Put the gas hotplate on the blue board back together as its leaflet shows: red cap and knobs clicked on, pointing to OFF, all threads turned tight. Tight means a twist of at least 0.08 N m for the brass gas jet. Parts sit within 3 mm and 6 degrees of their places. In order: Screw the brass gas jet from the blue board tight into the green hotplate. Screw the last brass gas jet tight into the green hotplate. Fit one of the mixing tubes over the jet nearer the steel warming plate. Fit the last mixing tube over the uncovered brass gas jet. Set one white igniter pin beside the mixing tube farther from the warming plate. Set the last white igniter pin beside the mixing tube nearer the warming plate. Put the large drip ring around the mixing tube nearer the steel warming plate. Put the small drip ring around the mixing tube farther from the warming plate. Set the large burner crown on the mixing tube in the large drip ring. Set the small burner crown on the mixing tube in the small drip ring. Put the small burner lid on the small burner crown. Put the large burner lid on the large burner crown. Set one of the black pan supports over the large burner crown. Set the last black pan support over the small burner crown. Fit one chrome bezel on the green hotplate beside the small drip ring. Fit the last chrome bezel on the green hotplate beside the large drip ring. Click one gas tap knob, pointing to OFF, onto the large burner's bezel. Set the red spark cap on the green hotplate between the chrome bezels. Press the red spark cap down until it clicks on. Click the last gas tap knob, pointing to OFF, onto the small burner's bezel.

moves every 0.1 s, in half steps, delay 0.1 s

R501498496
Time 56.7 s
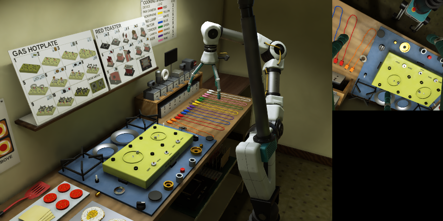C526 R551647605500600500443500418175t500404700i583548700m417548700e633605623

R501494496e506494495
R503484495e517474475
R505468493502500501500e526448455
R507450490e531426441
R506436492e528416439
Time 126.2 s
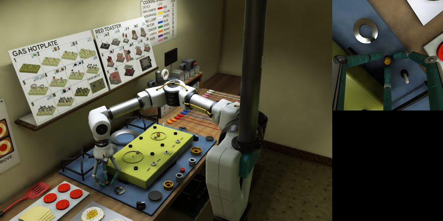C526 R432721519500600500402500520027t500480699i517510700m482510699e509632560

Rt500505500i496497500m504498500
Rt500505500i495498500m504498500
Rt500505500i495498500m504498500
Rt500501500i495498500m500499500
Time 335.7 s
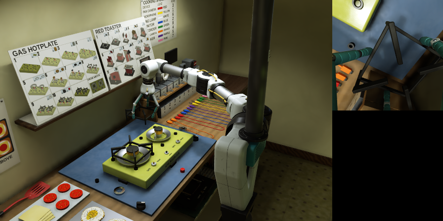C526 R469699648492600505412491546126t500458698i572539700m425541700e550631593

R545450414499416497500t500507499i475493503m524493504
R551474399498402499500
R554486394498396499500
R553492391497394501500
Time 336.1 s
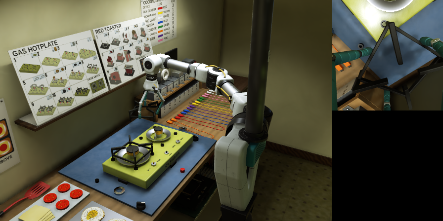C526 R476693635492600501400492500126t500459698i571540700m425541700e564629597

R553494391497394501500
R553494391496394502500
R555496392495394504500i475493503m525493503
R552504397494398505500
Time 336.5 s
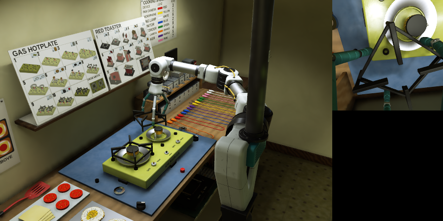C526 R485693618493600495416491446126t500459698i571540700m425541700e576630598

R548516406495406507500
R533526431497432505500
R521532459498458503500t500506500
R509522480i475494503m524494504
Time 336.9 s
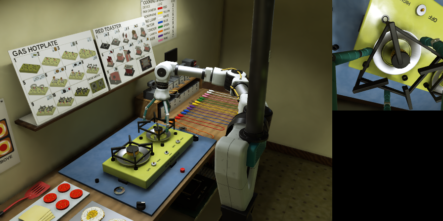C526 R490697607493599491444489418126t500459698i572540700m426541700e583632599

R504512491
Rt500506499
Ri474493503m525493504
hold
hold
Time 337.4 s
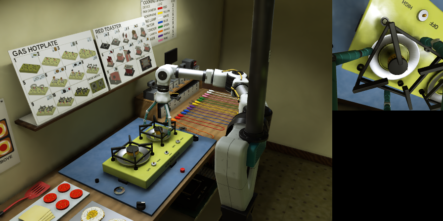C526 R491700605493599490448488415126t500459699i571540700m425542700e584634599

hold
Rm525494503
R499494497
Rt500505499
Ri475494503
R499494497
Rt500505500m524495504
hold
Ri474494503
R502494497m526494503
R504500501
R508506503498500499500
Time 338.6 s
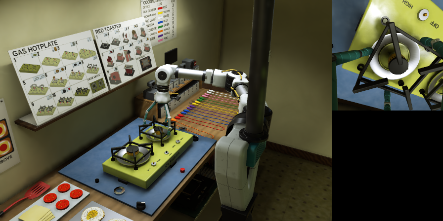C526 R491700605493599490448488415127t500459699i572540700m425542700e584634599

R508514503m524495503
R506516502
R503512499t500504499m524495504e500500500
Rm525494504
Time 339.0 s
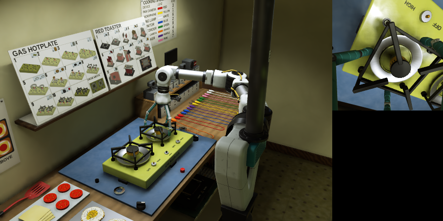C526 R492702606494599490448488415127t500459699i572540700m425542700e584635599

hold
R501494496
Rt500504500
hold
R501496496t500503500i481495503m519495503
